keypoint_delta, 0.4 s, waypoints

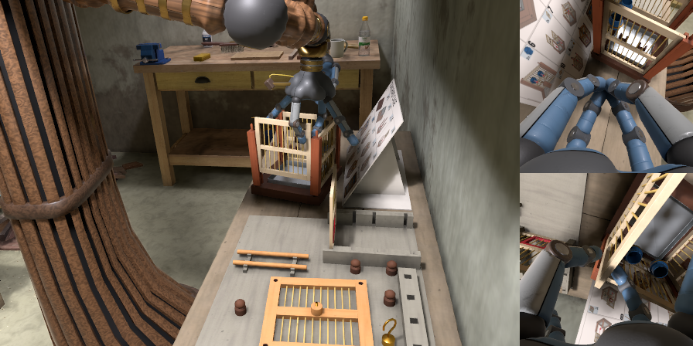R 102 461 1157, -8 99 -9, 67 12 73, 26, tips 0 -22 179, 146 0 157, 0 23 179, -145 0 159. L 189 467 1509, -5 63 -78, -63 -62 -46, 0, tips 0 9 180, 12 -1 180, 0 -11 180, -12 -1 181. Camera 673, -3 44 90, 100 7 0

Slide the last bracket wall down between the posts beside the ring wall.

R500500500503501503497499497t500500500i500500500m500500500r499500499 L534497448485490497482484488t500494497i491500496m500507496r508500496
